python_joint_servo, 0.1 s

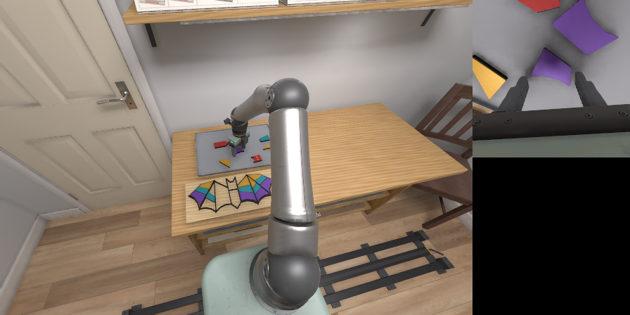R joints 16 50 19 90 -21 44 -24, 617 -30 28, 0 0 -100, 58 -81 0, 68. Torso joints 479. Base. Head -14 50. Camera 8 132 726, 62 -15 -77, -23 -97 0
arm.servo_j([0.277, 0.872, 0.328, 1.565, -0.360, 0.768, -0.416])
arm.gripper.move(0.068)
torso.move(0.479)
base.move(0.000, 0.000, 0.000)
head.move(-0.237, 0.876)

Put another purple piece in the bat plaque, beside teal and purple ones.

arm.servo_j([0.275, 0.880, 0.326, 1.563, -0.363, 0.760, -0.416])
